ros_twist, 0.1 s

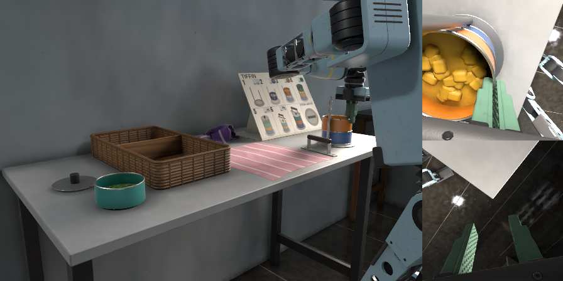R 453 -276 266, -2 -2 -100, 96 -27 -1, 40. L 402 -50 100, 0 1 -100, -91 -40 -1, 3. Base. Camera -646 781 304, 94 -27 -22, -27 -96 0

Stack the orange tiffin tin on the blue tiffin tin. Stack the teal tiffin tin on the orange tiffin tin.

right_twist: {linear: {x: 0.000, y: 0.000, z: 0.000}, angular: {x: 0.00, y: 0.00, z: 0.00}}
right_gripper: {position: 0.040}
left_twist: {linear: {x: 0.000, y: 0.000, z: -0.008}, angular: {x: -0.02, y: 0.03, z: 0.00}}
left_gripper: {position: 0.028}
cmd_vel: {linear: {x: 0.000, y: 0.000}, angular: {z: 0.00}}
